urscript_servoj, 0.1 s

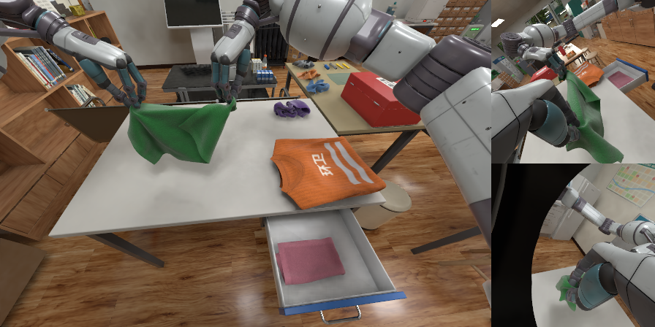R joints 121 30 -77 82 132 -93 -73, 691 -10 1121, -9 9 -99, -66 74 12, 0, tips 23 50 153, 30 73 154, 6 65 156. L joints 108 59 -58 96 119 -85 -49, 691 268 1119, 0 -10 -100, -3 99 -10, 0, tips 20 -45 154, 29 -66 156, 5 -65 154. Torso joints 401. Base. Head -6 49. Camera 225 -8 1349, 66 -6 -75, -10 -100 0
servoj([2.1161, 0.5173, -1.3353, 1.4275, 2.3117, -1.6289, -1.2680]) # right
rq_move(255) # right
set_thumb([0.023, 0.050, 0.153]) # right
set_index([0.030, 0.073, 0.154]) # right
set_middle([0.006, 0.065, 0.156]) # right
servoj([1.8858, 1.0296, -1.0127, 1.6712, 2.0827, -1.4820, -0.8527]) # left
rq_move(255) # left
set_thumb([0.020, -0.045, 0.154]) # left
set_index([0.029, -0.066, 0.156]) # left
set_middle([0.005, -0.065, 0.154]) # left
set_torso([0.401])
set_base([0.000, 0.000, 0.0000])
set_head([-0.0983, 0.8512])

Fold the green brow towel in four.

servoj([2.1198, 0.4829, -1.3442, 1.3841, 2.3259, -1.7161, -1.3620]) # right
set_thumb([0.024, 0.074, 0.143]) # right
set_index([0.029, 0.059, 0.149]) # right
set_middle([0.007, 0.053, 0.150]) # right
servoj([1.8821, 1.0320, -1.0138, 1.6708, 2.0823, -1.4825, -0.8562]) # left
set_thumb([0.025, -0.077, 0.141]) # left
set_index([0.029, -0.044, 0.147]) # left
set_middle([0.007, -0.056, 0.150]) # left
set_torso([0.403])
set_head([-0.0989, 0.8523])
